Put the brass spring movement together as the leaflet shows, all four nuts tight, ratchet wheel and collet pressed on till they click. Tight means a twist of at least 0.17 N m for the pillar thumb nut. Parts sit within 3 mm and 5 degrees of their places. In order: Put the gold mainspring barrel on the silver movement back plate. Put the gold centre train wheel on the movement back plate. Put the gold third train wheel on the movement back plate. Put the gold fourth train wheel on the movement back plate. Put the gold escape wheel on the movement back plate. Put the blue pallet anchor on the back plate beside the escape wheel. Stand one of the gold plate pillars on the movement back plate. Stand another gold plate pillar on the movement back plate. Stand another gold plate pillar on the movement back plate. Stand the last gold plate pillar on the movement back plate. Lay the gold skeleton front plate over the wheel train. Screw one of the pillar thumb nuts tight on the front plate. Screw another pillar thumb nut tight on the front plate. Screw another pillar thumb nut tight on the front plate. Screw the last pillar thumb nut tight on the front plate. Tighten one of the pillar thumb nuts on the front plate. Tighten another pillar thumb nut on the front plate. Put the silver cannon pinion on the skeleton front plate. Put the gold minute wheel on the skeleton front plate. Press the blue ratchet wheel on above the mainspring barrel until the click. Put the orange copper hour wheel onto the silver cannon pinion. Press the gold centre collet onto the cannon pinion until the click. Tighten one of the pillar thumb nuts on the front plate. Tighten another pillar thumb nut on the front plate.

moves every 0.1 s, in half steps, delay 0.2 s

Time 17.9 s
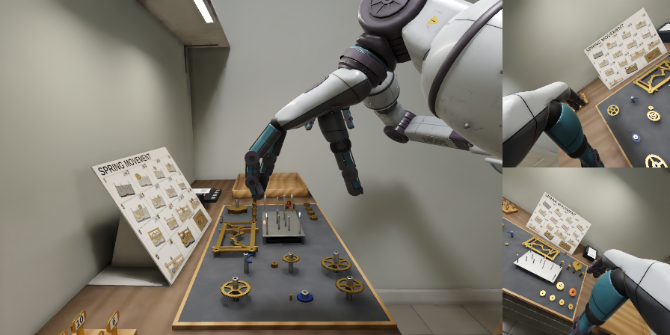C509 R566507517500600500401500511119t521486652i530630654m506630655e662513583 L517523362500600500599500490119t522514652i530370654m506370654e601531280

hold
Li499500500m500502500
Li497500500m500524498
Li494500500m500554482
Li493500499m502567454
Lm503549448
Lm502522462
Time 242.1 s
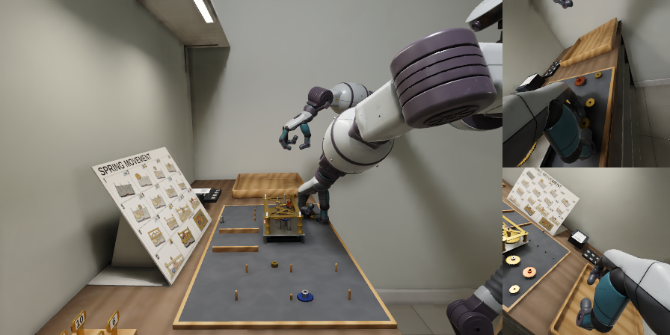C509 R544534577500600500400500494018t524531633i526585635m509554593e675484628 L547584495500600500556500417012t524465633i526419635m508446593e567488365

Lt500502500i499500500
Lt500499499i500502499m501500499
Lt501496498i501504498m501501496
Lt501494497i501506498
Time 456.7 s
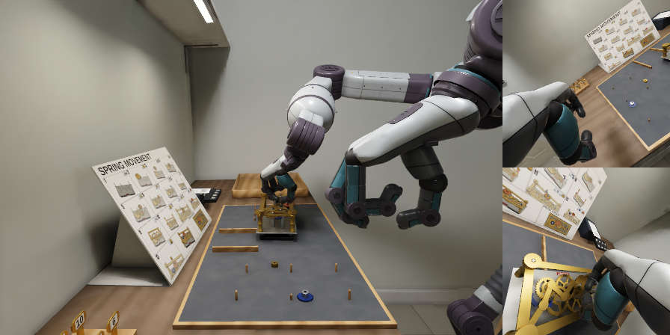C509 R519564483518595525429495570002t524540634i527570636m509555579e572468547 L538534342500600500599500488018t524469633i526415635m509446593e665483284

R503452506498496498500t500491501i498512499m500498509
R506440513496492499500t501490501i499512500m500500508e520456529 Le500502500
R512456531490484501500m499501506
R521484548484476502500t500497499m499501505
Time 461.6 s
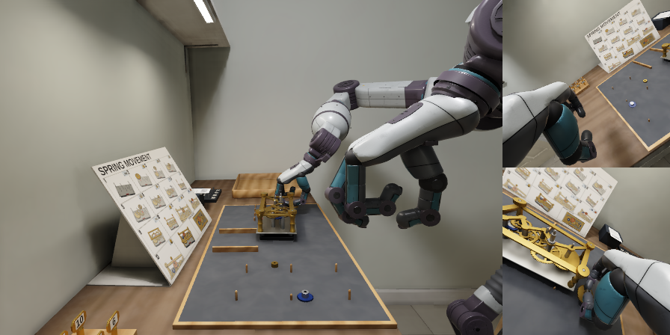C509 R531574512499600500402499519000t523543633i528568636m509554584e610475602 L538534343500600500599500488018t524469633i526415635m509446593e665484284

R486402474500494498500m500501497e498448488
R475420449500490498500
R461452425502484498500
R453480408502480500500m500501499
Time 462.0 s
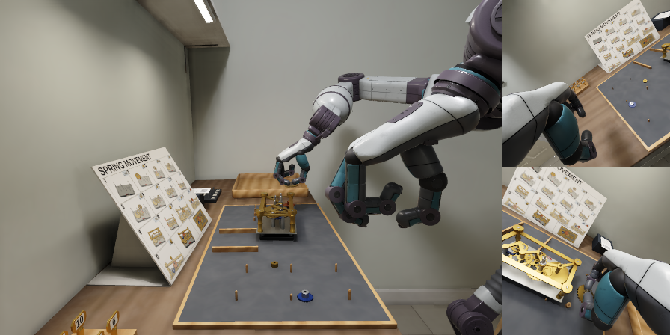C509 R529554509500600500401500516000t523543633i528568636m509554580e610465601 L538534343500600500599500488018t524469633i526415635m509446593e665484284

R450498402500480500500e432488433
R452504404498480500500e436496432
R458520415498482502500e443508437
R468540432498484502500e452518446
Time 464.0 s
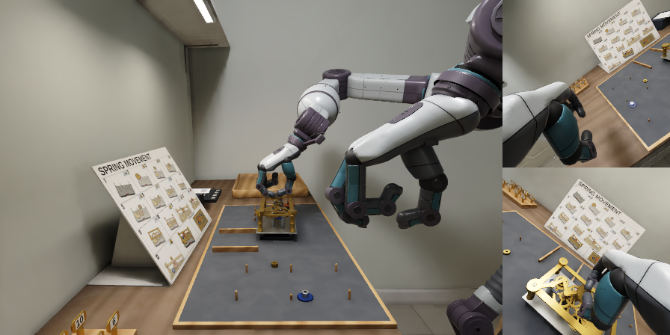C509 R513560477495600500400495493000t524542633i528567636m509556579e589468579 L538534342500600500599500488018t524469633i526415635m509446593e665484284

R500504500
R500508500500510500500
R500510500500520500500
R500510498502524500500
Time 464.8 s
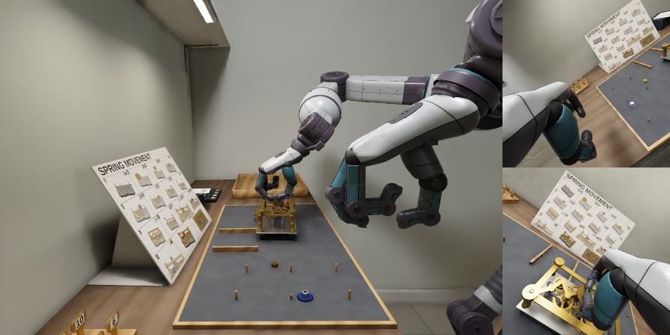C509 R513562477493600502401493513000t525542633i528568636m509556579e585471574 L538534342500600500599500488018t524469633i526415635m509446593e665484284

hold
hold
R500504500
R500508500
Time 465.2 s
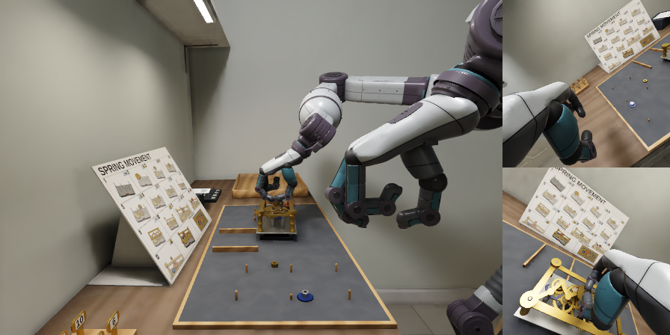C509 R513563477493600503402493519000t525542633i528568636m509556579e584471573 L538534343500600500599500488018t524469633i526415635m509446593e665484284

R500508500
R502508500
hold
hold
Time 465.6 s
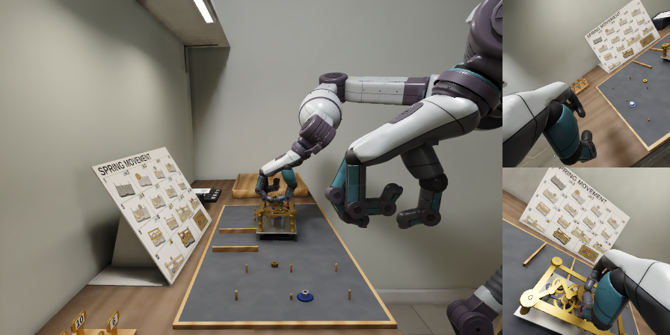C509 R513564477493600503402493519000t525542633i528568636m509556579e584472573 L538534342500600500599500488018t524469633i526415635m509446593e665484284

hold
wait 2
Rt501504499i501496498 L500486500t500503500i500497500
R500502500500498500500t500501500i500499500 L497476506
Rt500499500i500501500 L488492528500510500500
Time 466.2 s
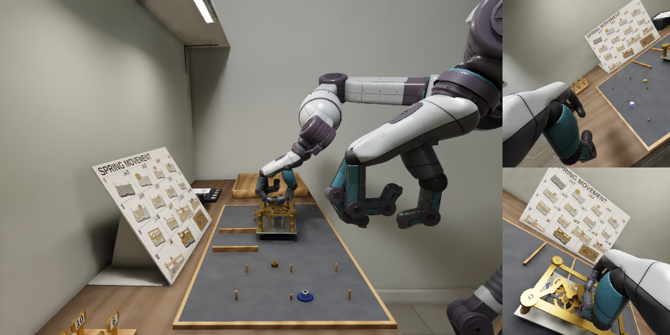C509 R513565477493600503402493519000t525542633i528568636m509556579e584472573 L538533342500600500599500488018t524469633i526415635m509446593e665484284

R500502500502498500500t500499500 L477520554500520500500
Rt500499500i500501500 L469550567500524500500
R500500500t500498500i500501500e500500502 L467568569500524500500e437480513
R500488500t500494500i499505500m500500501e502486502 L469576569502524500500e436480517
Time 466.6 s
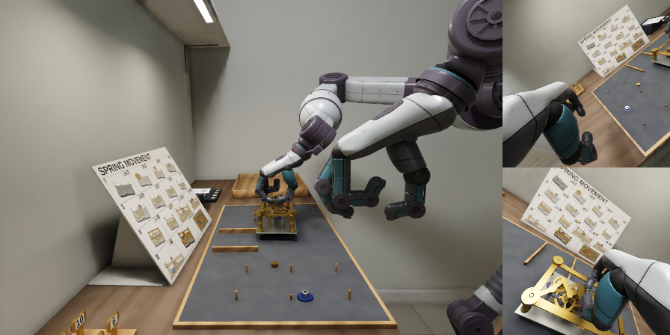C509 R513565477493600504402493517001t524541633i528569636m509556579e584472573 L533536352500600500597500476022t524471633i526412635m509446593e657481285

R501470504t500490501i498513499m500499506e507474505 L469572569502524502500
R506448515t500490501i498515499m500500507 L471574569500526502500
R511434535498498500500t500492501m500500507 L471574569500526500500
R519446566498496498500t500497500i499505500m500500507 L472576571502524500500
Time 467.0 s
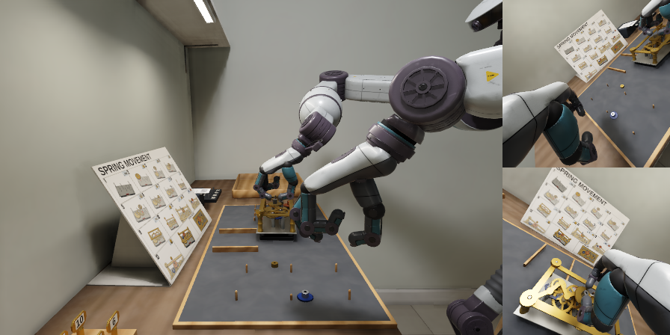C509 R514558479493600504402492517015t524532634i526581635m509555584e585468574 L527552367500600499591500459022t524471633i526412635m509446593e641477290

R525462589500494498500t500500499i500501500m500499506 L471576569502524502500
R530472599499492496500t500502499m500499505e578486584 L476578556500520502500
R530472599499492496500e587492585 L481578539500514502500e444512530
R530472599500494498500e590500582 L491564519
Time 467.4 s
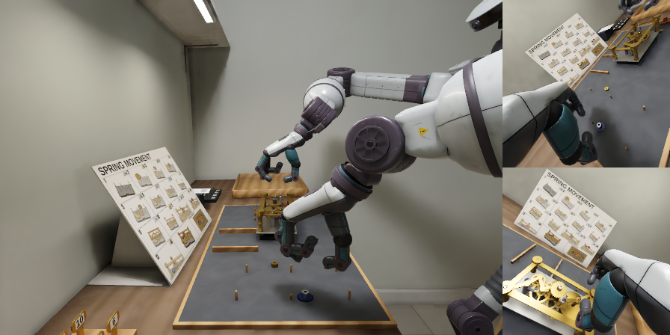C509 R519549496494600503401494513020t524530633i525586635m509554592e599464591 L521569381501600500583499444022t524471633i526412635m509446593e625479297

R530472599500494498500e593500576 L499542506
R532474598499494496500e595506570 L502520500
R532474598499494496500e598508565
R530474599499494496500 L500500500500502500500
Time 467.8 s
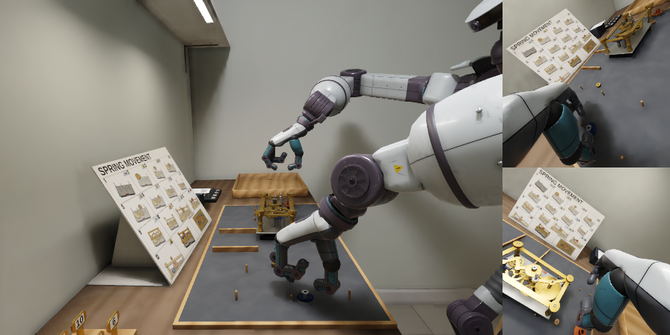C509 R525543517495600502400495508019t524531633i525586635m509554593e620464607 L519579384500600500581500441022t524471633i526412635m509446593e620481299

R530474599499494496500
R528474599500494498500 L500500500500500500500
R530474599500492498500e599524541 L500500500
R530472599499492496500
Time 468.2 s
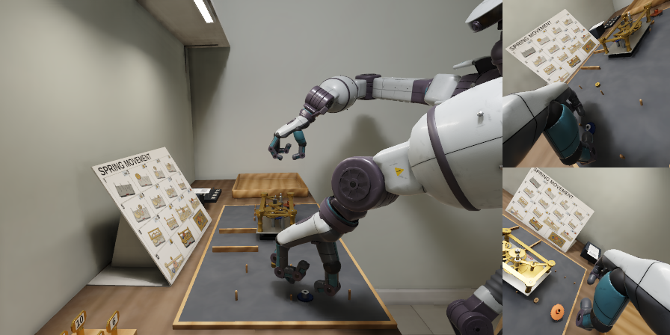C509 R532538539497600502400497503019t524531633i525586635m509554593e642469619 L519579384500600500581500441022t524471633i526412635m509446593e620481299

R530472597499494496500
R530476599499494496500
R528476599498494498500
R527486593500494498500
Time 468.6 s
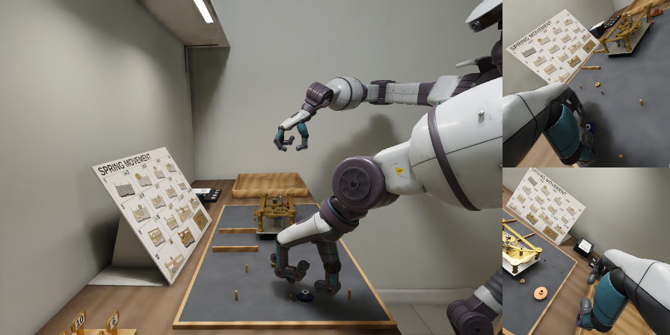C509 R539532560499600501400499498019t524531633i525586635m509554593e662476626 L519579384500600500581500441022t524471633i526412635m509446593e620481299

R526500583500496498500
R515518552500498498500
R505526522
R498518502
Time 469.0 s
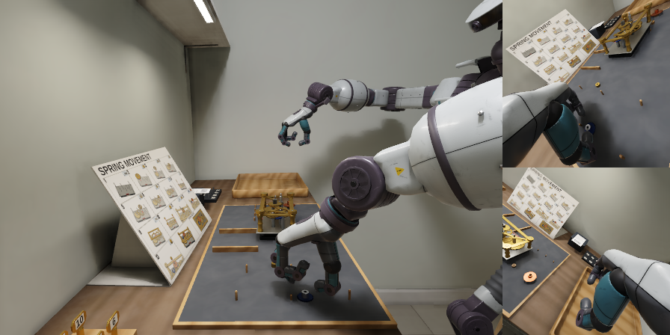C509 R544531577500600500400500494019t524531633i525586635m509554593e675483628 L520579384500600500581500441022t524471633i526412635m509446593e620481299

R500508498
hold
hold
hold
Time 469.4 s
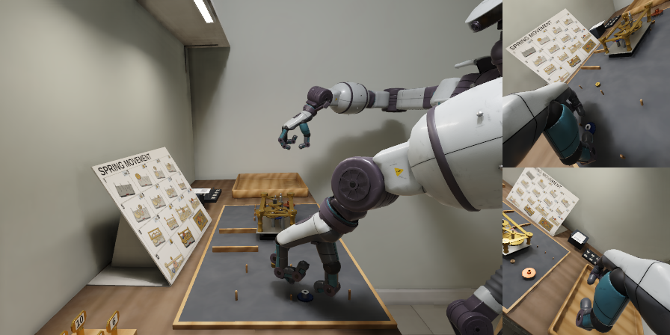C509 R544534577500600500400500494019t524531633i525586635m509554593e675484628 L519579384500600500581500441022t524471633i526412635m509446593e620481299

hold
L500506498t500496500i500504500
L498510498t500495500i500505500
L500514498i500505500
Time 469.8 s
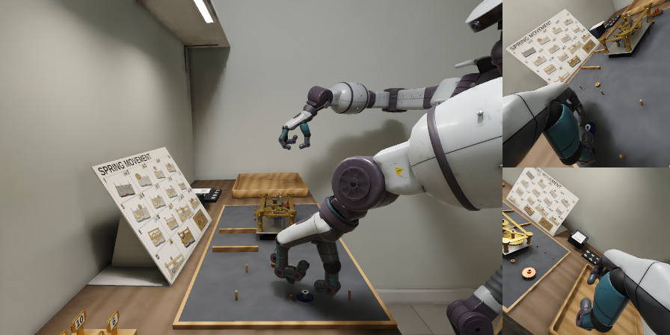C509 R544534577500600500400500494019t524531633i525586635m509554593e675483628 L519579384500600500581500441021t524471633i526413635m509446593e620481299

L500514500i501505500
L500514500i501505500
L500512500t500498500i501505500
L500508500t500497500i500505500
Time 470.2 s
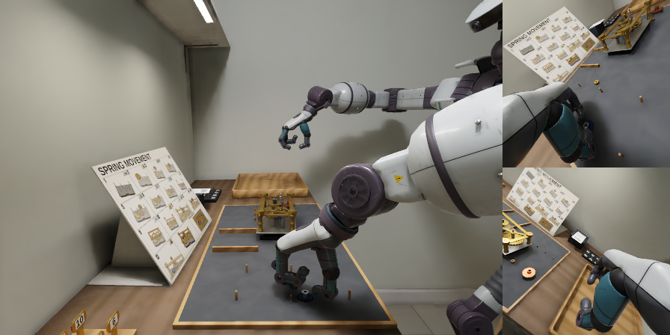C509 R544534577500600500400500494019t524531633i525586635m509554593e675483628 L519582384500600500581500441013t524466633i526420635m509446593e619482300

L500504500t500496500i500505500
L500502500i500505500
Lt500497500i501505500
Lt500497500i501505500
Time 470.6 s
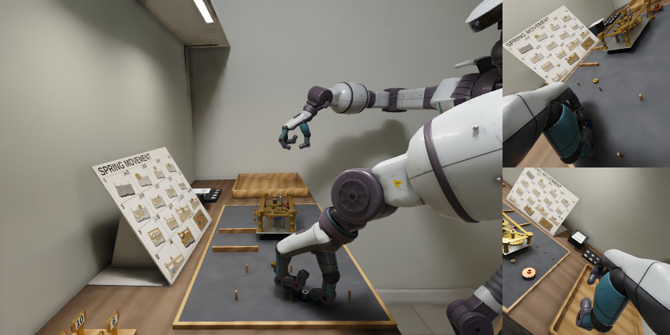C509 R544534577500600500400500494019t524531633i525586635m509554593e675483628 L519583384500600500581500441007t524463634i527426635m509446593e619482300

Lt500496500i501505500
Lt500495500i501505500
Lt500499499i500501499
Lt500496497i500504497m500500497
Lt501493496i501507495m500501496
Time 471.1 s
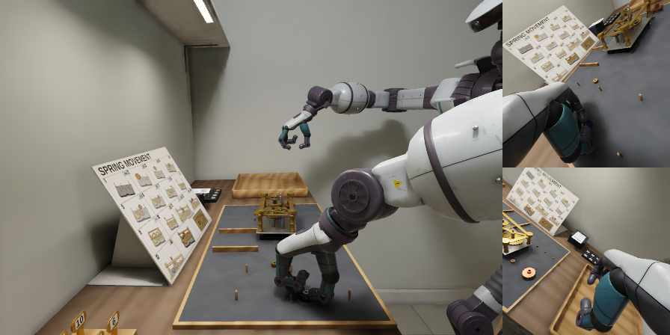C509 R544534577500600500400500494019t524531633i525586635m509554593e675483628 L519583384500600500581500441001t524460634i528430636m509446593e619482300

Lt501492496
L500498500t501492497i502509496m500500496
L500486500t500495499i501506498m500500496
L500470500t500497500i500504499m500500496
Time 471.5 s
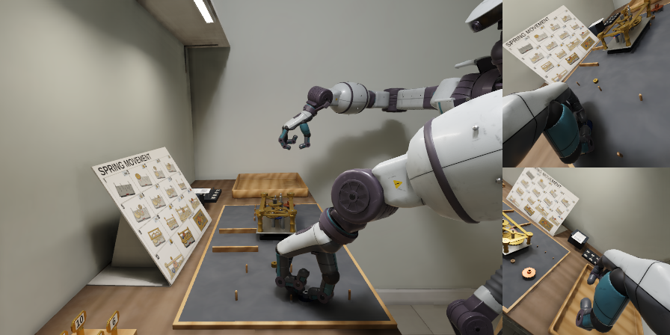C509 R544534577500600500400500494019t524531633i525586635m509554593e675483628 L519583384500600500581500441000t524459632i527430635m509447589e619482300

L498442500i500504498m500500496
L499416504m500500496e517472492
L500402514500498500500t501496498m500500496e512466496
L498404529500496500500t501495498i501505497m500499497e502468500
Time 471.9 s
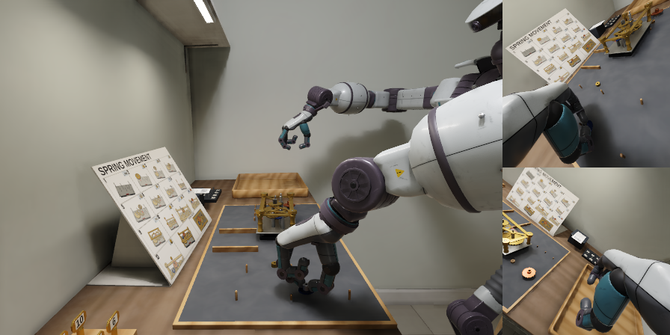C509 R544534577500600500400500494019t524531633i525586635m509554593e675483628 L519574384500600500581500441001t524460633i527431636m509446584e622479298

L496422557500492498500t501494498m500499498e476468517
L493446582500488498500i501506497m500498498e458468528
L494470600500486500500t500493497i501507496e441472541
L495490606500486500500t501493497e430482550
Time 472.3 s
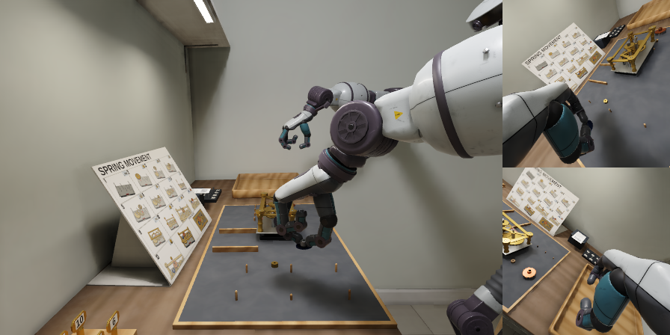C509 R544534577500600500400500494019t524531633i525586635m509554593e675483628 L519556393500600500583500445001t524459633i527431636m509445580e618472301

L495498608500486500500t501492496i502508495e425490557
L495500606500484500500t501492497e424490563
R500500500 L495500606500484500500e425488569
L495500608500486500500e427492571
